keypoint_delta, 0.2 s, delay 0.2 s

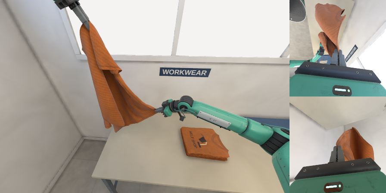R 86 451 506, -64 63 44, -45 16 -88, 2. L -229 -24 494, 38 88 29, 0 -31 95, 2. Base. Head -2 33. Camera 885, 0 55 83, 100 0 0

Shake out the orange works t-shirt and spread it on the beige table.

R538413503526541467534539473 L424544506516497488515493496
